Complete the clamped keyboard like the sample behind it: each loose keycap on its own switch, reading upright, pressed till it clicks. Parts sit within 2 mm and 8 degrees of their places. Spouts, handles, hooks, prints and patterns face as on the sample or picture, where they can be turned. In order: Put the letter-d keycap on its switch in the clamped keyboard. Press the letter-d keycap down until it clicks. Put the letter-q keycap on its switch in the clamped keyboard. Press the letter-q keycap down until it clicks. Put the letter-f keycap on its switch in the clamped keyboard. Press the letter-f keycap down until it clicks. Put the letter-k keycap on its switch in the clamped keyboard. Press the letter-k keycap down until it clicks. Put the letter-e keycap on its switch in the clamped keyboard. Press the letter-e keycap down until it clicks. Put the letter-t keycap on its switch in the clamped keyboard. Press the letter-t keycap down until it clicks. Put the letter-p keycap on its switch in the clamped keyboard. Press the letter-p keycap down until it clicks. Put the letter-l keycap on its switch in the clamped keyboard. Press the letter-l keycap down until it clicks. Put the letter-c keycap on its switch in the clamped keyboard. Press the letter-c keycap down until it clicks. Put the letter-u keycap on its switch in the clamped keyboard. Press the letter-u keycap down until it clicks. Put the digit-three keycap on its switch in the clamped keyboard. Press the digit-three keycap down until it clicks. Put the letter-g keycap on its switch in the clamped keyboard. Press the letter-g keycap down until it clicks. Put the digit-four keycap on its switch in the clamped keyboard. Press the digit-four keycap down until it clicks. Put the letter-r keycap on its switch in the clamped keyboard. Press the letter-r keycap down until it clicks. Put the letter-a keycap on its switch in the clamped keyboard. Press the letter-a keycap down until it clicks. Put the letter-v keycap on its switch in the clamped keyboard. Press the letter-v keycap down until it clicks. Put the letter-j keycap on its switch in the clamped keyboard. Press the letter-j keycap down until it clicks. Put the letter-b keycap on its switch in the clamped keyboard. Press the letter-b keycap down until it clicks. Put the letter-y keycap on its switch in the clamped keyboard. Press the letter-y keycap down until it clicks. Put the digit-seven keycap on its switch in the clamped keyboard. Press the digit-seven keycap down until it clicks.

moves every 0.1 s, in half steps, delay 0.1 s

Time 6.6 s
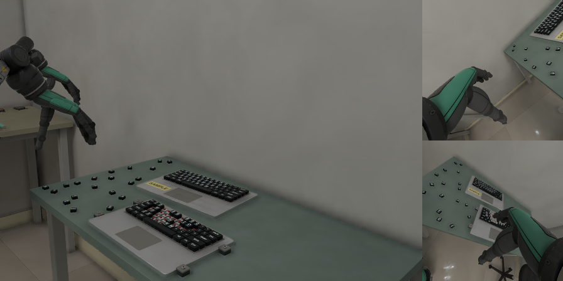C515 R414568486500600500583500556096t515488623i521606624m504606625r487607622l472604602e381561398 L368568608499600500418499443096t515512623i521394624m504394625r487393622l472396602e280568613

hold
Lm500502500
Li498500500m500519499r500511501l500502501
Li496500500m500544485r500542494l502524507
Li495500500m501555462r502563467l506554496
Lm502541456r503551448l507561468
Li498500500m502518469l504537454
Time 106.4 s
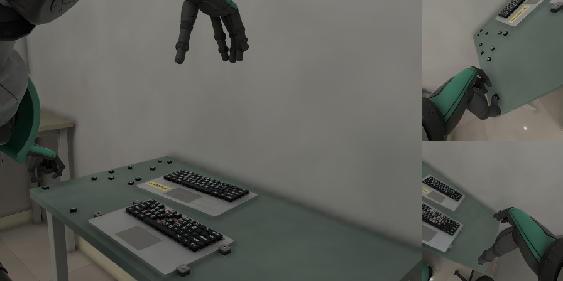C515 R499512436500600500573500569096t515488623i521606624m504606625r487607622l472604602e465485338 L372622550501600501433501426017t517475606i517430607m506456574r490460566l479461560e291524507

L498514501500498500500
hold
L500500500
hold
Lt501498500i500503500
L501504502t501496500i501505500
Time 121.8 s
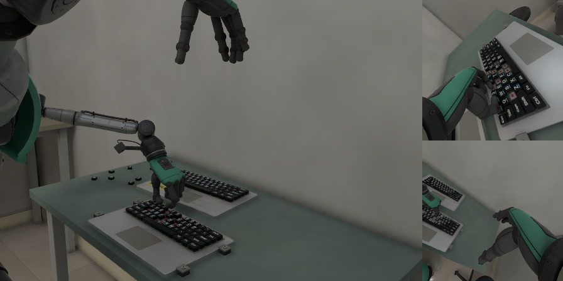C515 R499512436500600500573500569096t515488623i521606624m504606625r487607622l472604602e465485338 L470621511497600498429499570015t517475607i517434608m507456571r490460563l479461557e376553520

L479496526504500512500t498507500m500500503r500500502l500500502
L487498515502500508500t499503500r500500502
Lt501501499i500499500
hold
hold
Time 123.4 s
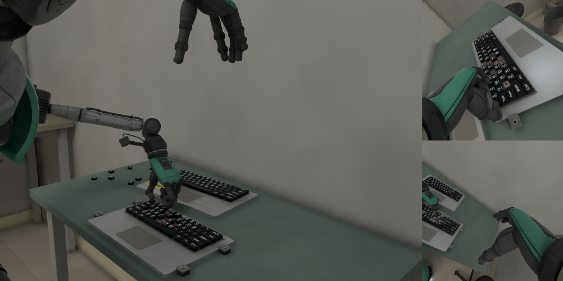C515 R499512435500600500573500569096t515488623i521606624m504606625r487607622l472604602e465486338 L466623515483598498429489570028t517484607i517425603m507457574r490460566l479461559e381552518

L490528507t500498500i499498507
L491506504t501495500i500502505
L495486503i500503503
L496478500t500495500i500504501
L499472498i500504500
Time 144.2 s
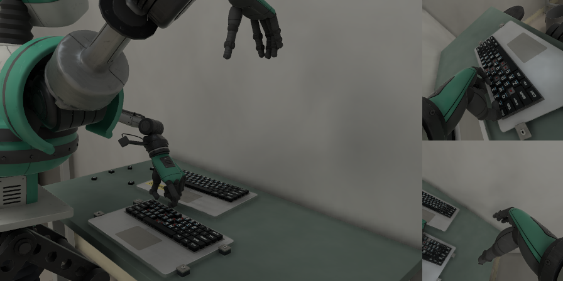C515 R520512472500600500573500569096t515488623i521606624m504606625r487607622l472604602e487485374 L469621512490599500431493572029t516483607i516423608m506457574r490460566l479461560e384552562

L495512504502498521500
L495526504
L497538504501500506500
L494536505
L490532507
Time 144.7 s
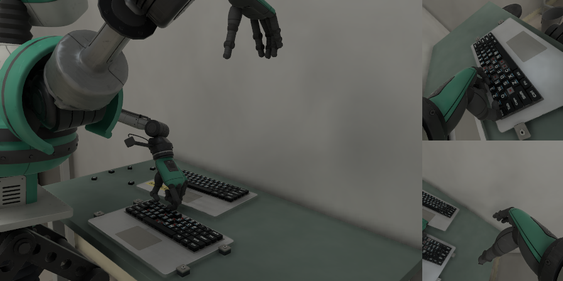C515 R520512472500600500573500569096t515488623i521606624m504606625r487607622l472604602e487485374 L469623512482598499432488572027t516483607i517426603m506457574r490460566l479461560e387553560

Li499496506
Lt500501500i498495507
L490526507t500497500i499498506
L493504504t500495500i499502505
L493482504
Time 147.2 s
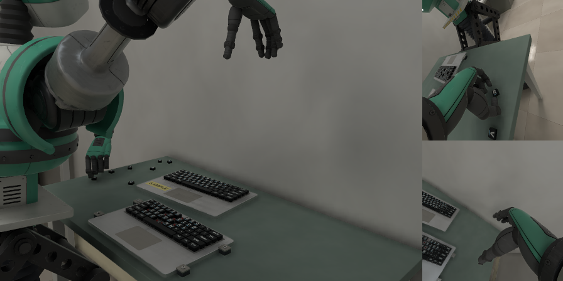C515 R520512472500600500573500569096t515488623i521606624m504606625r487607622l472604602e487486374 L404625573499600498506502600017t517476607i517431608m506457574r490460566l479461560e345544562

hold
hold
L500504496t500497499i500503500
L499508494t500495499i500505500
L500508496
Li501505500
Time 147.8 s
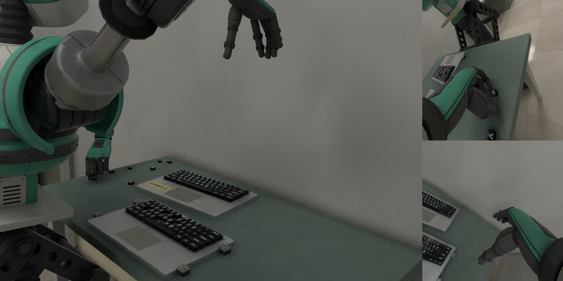C515 R520512472500600500573500569096t515488623i521606624m504606625r487607622l472604602e487486374 L404626572499600498506502600012t517472606i517434608m506457574r490460566l479461560e345544562

Li501505500
Lt501499500i501505500
Lt500498500i500505500
Lt500497500i500505500
Lt500496500i500505500
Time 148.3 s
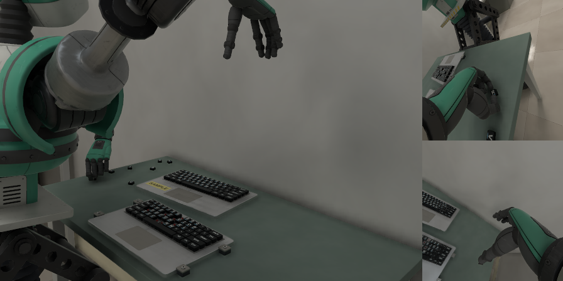C515 R520512472500600500573500569096t515488623i521606624m504606625r487607622l472604602e487486374 L404627572499600498506502600006t517469606i518441608m506457574r490460566l479461560e345544562

Lt500498501i500501500
L500498500t501499499i501502498m500500499r500500499l500500499
L502488499m500500498r500500498l500500498
L509474496500494500500t500498498i500504498m500500497r500500497l500500497
L533456486500478500500i500503499
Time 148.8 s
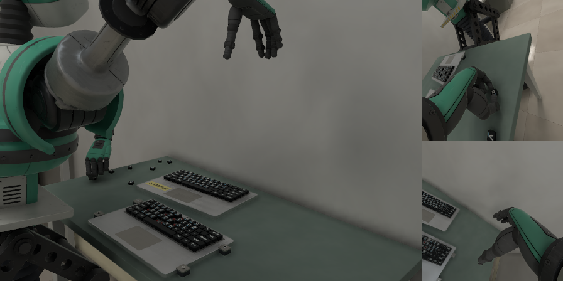C515 R520512472500600500573500569096t515488623i521606624m504606625r487607622l472604602e487486374 L405625572499600498505502600005t518468606i519442608m506457572r490460564l478461558e344543562

L562448472500460500500
L590462456500440500500t500498499m500499498r500499499l501499499
L606482444499426498500
L612494434499416498500e503498501
L608498429500414500500
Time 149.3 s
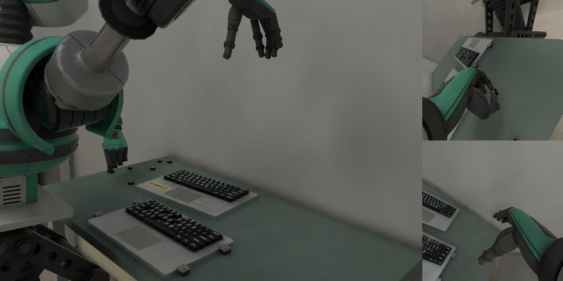C515 R520512472500600500573500569096t515488623i521606624m504606625r487607622l472604602e487485374 L426616562499600498457501590005t518468607i518441608m506456569r490459562l479460556e344542562

L593500430501422497500
L578500433501430497500
L569498437501434497500
L561500439501438497500
L554500438501444497500
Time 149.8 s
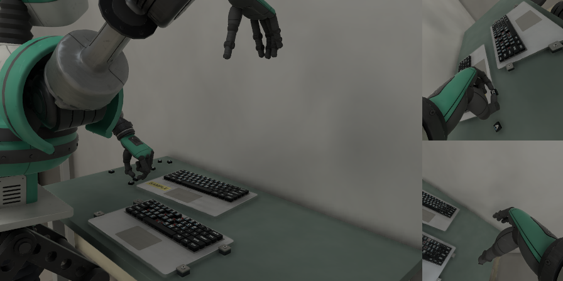C515 R520512472500600500573500569096t515488623i521606624m504606625r487607622l472604602e487485374 L448616544500600499410500543005t518468607i518441608m506456569r490459562l479460556e348543564

L551500437501444497500e532544498
L553502427501438497500e546580484
L555500417502428499500e567600474
L555498408502420499500
L555500399501414497500
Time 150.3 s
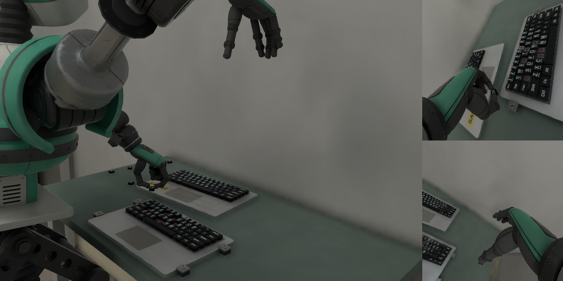C515 R520512472500600500573500569096t515488623i521606624m504606625r487607622l472604602e487485374 L462616525500600499401500486005t518468607i518441608m506456569r490459562l479460556e365563559

L547504401503420496500
L533512413502432499500
L519518435503452501500
L509520460503474501500
L503516483501488502500
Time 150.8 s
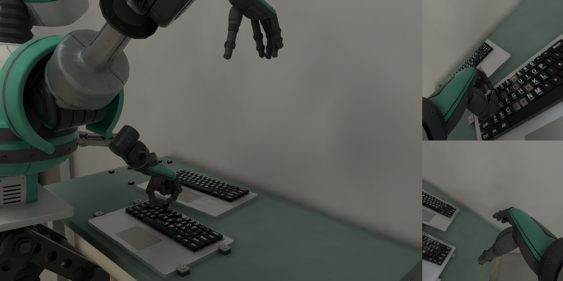C515 R521512472500600500573500569096t515488623i521606624m504606625r487607622l472604602e487485374 L472619503501600501426501433005t518468607i518441608m506456569r490459562l479460556e389580542

L500508496500496500500
hold
hold
hold
L497504499496502497500e493496508
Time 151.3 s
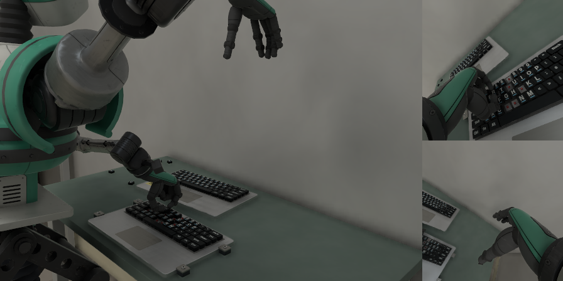C515 R520512472500600500573500569096t515488623i521606624m504606625r487607622l472604602e487485374 L472620502501600501428502431005t518468607i518441608m506456569r490459562l479460556e389581541

L497508499492504493500
L498510501
L498512501
hold
hold
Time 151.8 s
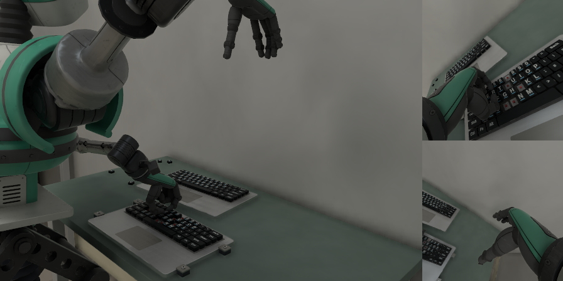C515 R520512472500600500573500569096t515488623i521606624m504606625r487607622l472604602e487485374 L472622502504600497427502432005t518468607i518441608m506456569r490459562l479460556e386581542

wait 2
L500504500t499499499i500502499
Lt499500500i500501500
L500506500t500501500i500499500
L500504500t500502500i500498500
L498498501t500503500i499497500
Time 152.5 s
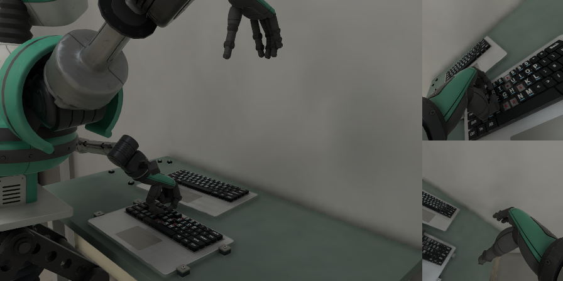C515 R520512472500600500573500569096t515488623i521606624m504606625r487607622l472604602e487485374 L472622502505600497427502432005t518468606i518441608m506456569r490459562l479460556e386581542

L497492499t500504501i499496501
L489488492496500502500t500509502i499490500m500500502r500500502l500501501
L480488481493500504500t499512500i499486499m500501503l500500502
L475494477492500506500t498511501i499487499m500501504r500500502l500501502
L476498478492500506500t498506500i499492500m500500503r500500502l500500502
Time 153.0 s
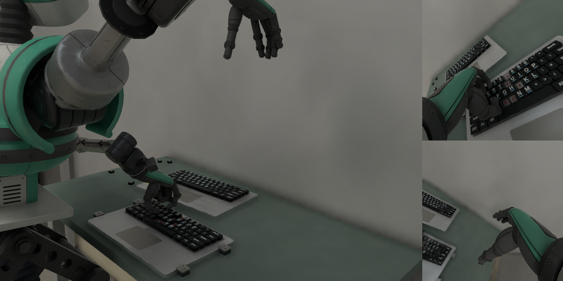C515 R520512472500600500573500569096t515488623i521606624m504606625r487607622l472604602e487485374 L469620499502600494427498432022t517479607i517428608m506457571r490459564l479460557e385582542

L486498485494500505500t499503499
Lt500501499l500500501
L500500500m500500501
hold
Lr500501501
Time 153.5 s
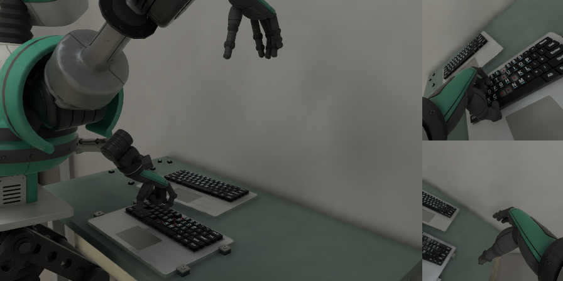C515 R520512472500600500573500569096t515488623i521606624m504606625r487607622l472604602e487485374 L466620496499600491427493432029t516484607i516423608m506456574r490459565l478461559e385582541

hold
L499502498494500501500
L496506495483498502500
L496518495482498500500e480502505
L496534495489500501500e484504503
L494538496496500502500e488506499
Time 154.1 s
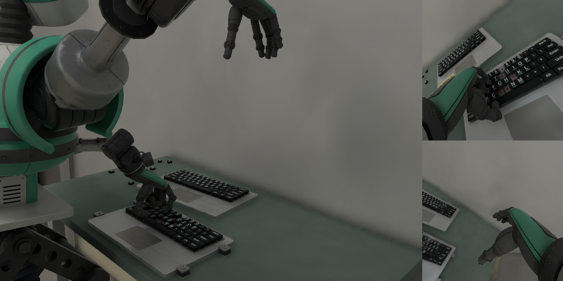C515 R520512472500600500573500569096t515488623i521606624m504606625r487607622l472604602e487485374 L466622496500598481428487432029t516484607i516424606m506456574r490460566l478461559e382582542

L493534495
Li499497505
Li499497506
Li498496507
L494518496t501495500i500502505
L496494497
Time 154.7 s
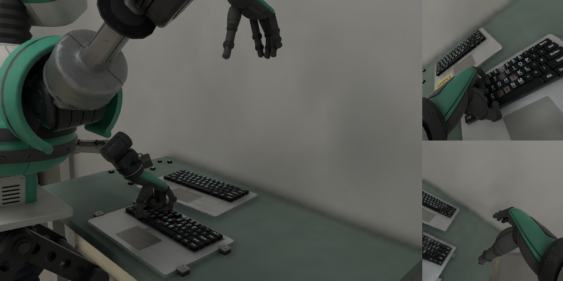C515 R520512472500600500573500569096t515488623i521606624m504606625r487607622l472604602e487485374 L466623496502598482428489432028t516483607i517425604m506456574r490460566l478461559e381583542

L500478504i500503503
L504474513t500497500i500504501
L510476535i500504500
L517478563
L519484589t500499500e479468535
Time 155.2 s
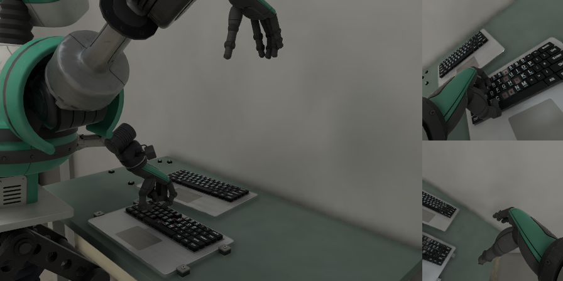C515 R520512472500600500573500569096t515488623i521606624m504606625r487607622l472604602e487485374 L468618501499598481428486432020t517477607i517429608m506456574r490460566l478461559e381580545

L516492610t500500499i500502499m500500499r500500499e467464541
L505496620502496499500t500499499m500500498r500499498l500500498e458466536
L491498622504490500500t500501500i500501500m499500500r500499500l501500500e452470530
L473496618509480500500t500499500i500501500m500500499r500500499l501500499e449474523
L454498610513466500500i500499501m500500501r500500501l500500501e448480517
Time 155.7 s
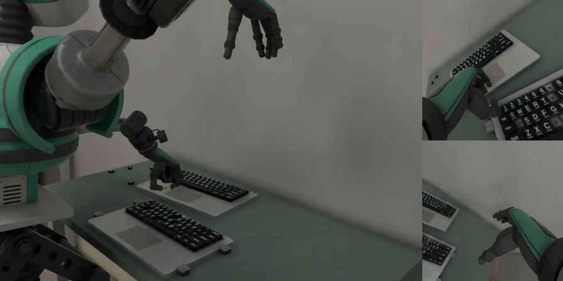C515 R521512472500600500573500569096t515488623i521606624m504606625r487607622l472604602e487485374 L470616528499598482430486430018t517476606i517431607m506456573r490460565l479461558e373572553

L438500600518458500500e448484512
L424500591520454504500l500500501e446484509
L414504580518458505500e441480507
L408514567513468505500
L415526553509478505500
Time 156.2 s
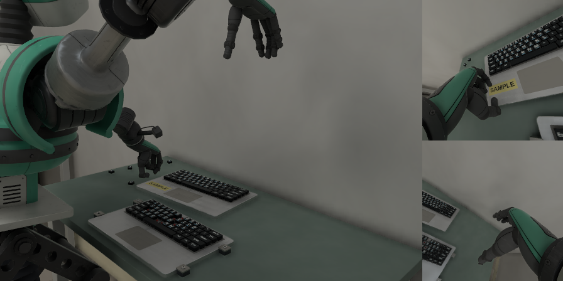C515 R521512472500600500573500569096t515488623i521606624m504606625r487607622l472604602e487485374 L450616557501600498462499407017t517476606i517431608m506456574r490460566l479461559e354566556

L430534539505488502500
L453534523503494501500
L476530510
L493520504
L498508501
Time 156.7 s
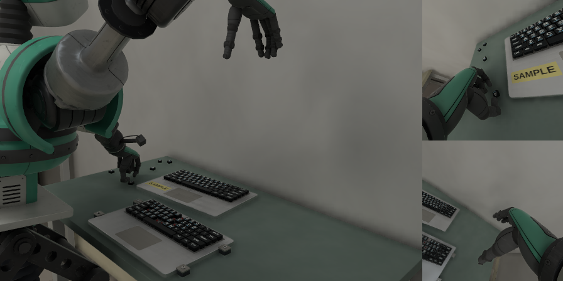C515 R520512472500600500573500569096t515488623i521606624m504606625r487607622l472604602e487485374 L436625565500600501471501404017t517476606i517431608m506456574r490460566l479461559e345563555

hold
hold
hold
L502504499500502500500t501496501i501505500
L503508501
L501508502t501496500i501505500
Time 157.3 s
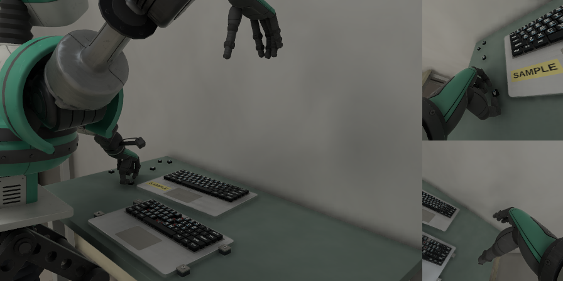C515 R520512472500600500573500569096t515488623i521606624m504606625r487607622l472604602e487485374 L436626565500600501470501405015t517474607i518433608m506456574r490460566l479461559e345563555

Lt500497500i500505500
L500502500i500505500
Lt500498500i500505500
Lt500497500i500505500
Lt500497500i500505500
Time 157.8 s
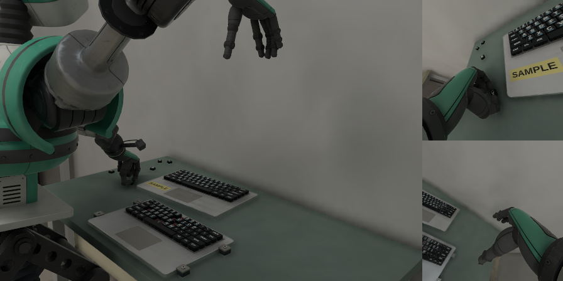C515 R520512472500600500573500569096t515488623i521606624m504606625r487607622l472604602e487485374 L436627565500600501470501405006t517469607i518440608m506456574r490460566l479461559e345564555

hold
Lt501499498i501502498m500500499r500500499l500500499
L500498500m500500498r500500498l500500498
L502486499500504500500m500500497r500500497
L511472499500510500500t500499499m500500497r500500497l500500498
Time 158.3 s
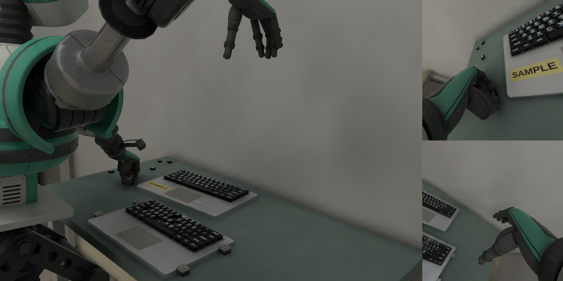C515 R520512472500600500573500569096t515488623i521606624m504606625r487607622l472604602e487485374 L436626565500600501469501405005t518469606i519442608m506456573r490460565l479461558e345563555

L536460496500532500500
L561452492500556500500e514478515
L577462489500576500500e518476518
L582478484500588500500
L579490479500592500500
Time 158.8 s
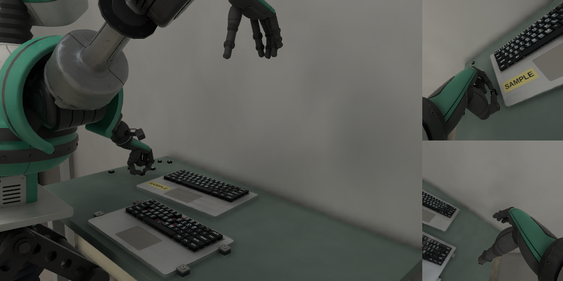C515 R520512472500600500573500569096t515488623i521606624m504606625r487607622l472604602e487485374 L450617563500600501430501429005t518469606i519442608m506456570r490460562l478461556e349559559

L571496476499594498500
L561498470499594498500
L555498466499594498500
L548500461499594498500
L540500458499592498500
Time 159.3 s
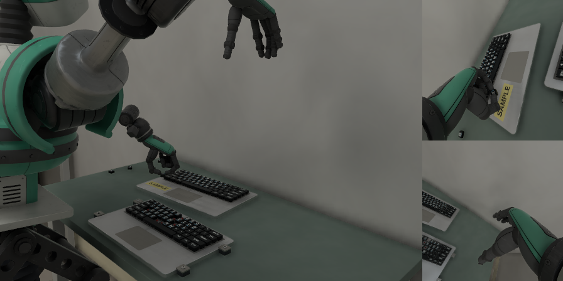C515 R520512472500600500573500569096t515488623i521606624m504606625r487607622l472604602e487485374 L467616555500600501400500507005t518469606i519442608m506456570r490460562l478461556e361557561

L531498454497592499500
L521500447497594499500
L514498442499594498500
L506500439499594498500e580504485
L498498436500594500500e579498484
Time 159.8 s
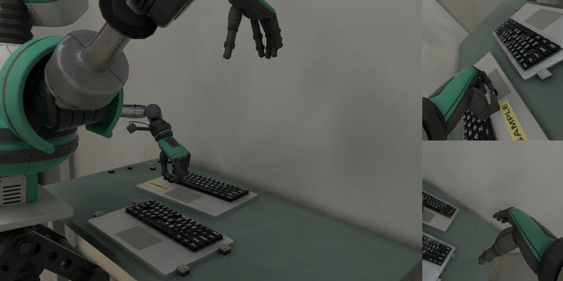C515 R520512472500600500573500569096t515488623i521606624m504606625r487607622l472604602e487485374 L473616542501600499441502580005t518469606i519442608m506456570r490460562l478461556e381560559

L489500432500592500500e574498479
L480500427500592500500e566498476
L472500425500592500500e562498476
L466502421501590502500e555500475
L461506421501586502500e546502475
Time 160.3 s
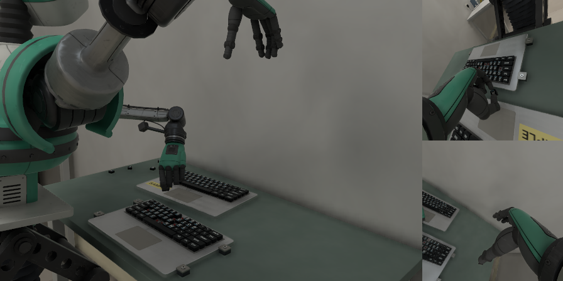C515 R520513472500600500573500569096t515488623i521606624m504606625r487607622l472604602e487485374 L469616522500600498522502597005t518469606i519442608m506456570r490460562l478461556e398560553

L461510430500574500500
L463516442500560500500
L474518461500538500500
L485516478501520502500
L494510492501508502500
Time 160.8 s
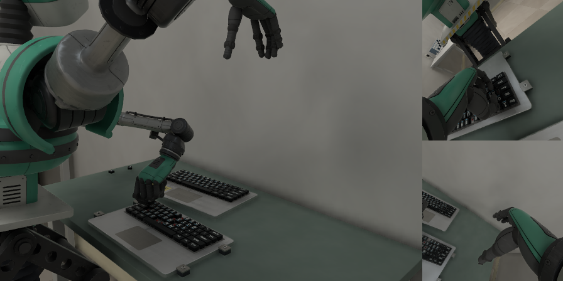C515 R520512472500600500573500569096t515488623i521606624m504606625r487607622l472604602e487485374 L460619507499600498570502571005t518469606i519442608m506456570r490460562l478461556e404561549

hold
hold
hold
L501502497504500505500
L501508497508500507500
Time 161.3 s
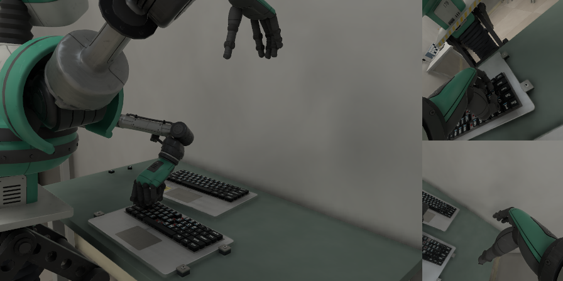C515 R520512472500600500573500569096t515488623i521606624m504606625r487607622l472604602e487485374 L459620507497600500572502570005t518469606i519442608m506456570r490460562l478461556e405562548

L502512499507500505500
L500512500
hold
L498502501
hold
